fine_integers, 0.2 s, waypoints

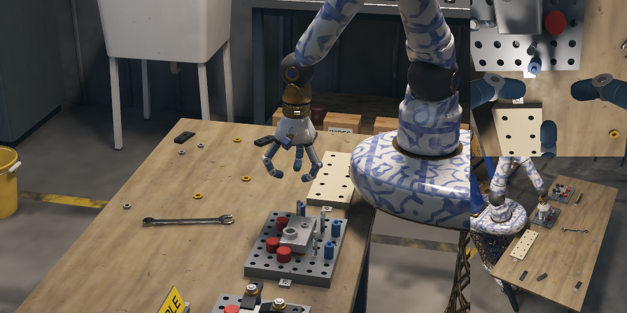R 343 152 123, 1 6 -100, 86 -51 -2, 49, tips 0 -33 134, 28 16 133, -28 16 133. Base. Camera 24 1698 944, 25 -86 -44, -96 -27 -2
34254,15236,12286,-26903,-15372,-597,4877,0,-3306,13406,2753,1629,13286,-2782,1602,13289,0,0,0

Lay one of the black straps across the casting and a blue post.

36639,9403,12164,-27042,-15294,-450,4545,0,-3406,13606,2753,1529,13287,-2782,1602,13189,-5,-4,1
